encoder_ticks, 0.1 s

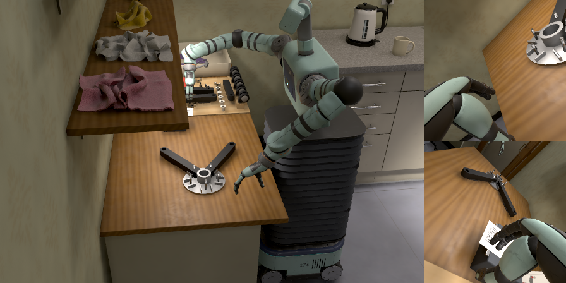R joints 62 72 -52 93 132 -72 -31, 520 -250 125, 0 0 -100, 24 97 0, 42, tips 12 12 104, 18 66 106, 4 67 105. L joints 36 124 -68 130 -152 22 -100, 359 470 106, 0 0 -100, -99 -17 0, 81, tips 13 10 103, 18 -89 104, 3 -89 105. Torso joints 213. Base. Camera 627 1745 1123, -9 -84 -54, -99 11 0
2750,2862,1453,3103,3549,1224,1699,42,12,12,104,18,66,106,4,67,105,2459,3463,1277,3523,323,2300,909,81,13,10,103,18,-89,104,3,-89,105,213,0,0,2048

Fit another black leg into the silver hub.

2709,2910,1481,3043,3665,1131,1557,41,12,12,104,18,66,106,4,67,105,2458,3462,1278,3523,324,2302,908,81,13,10,103,18,-89,104,3,-89,105,213,0,0,2048
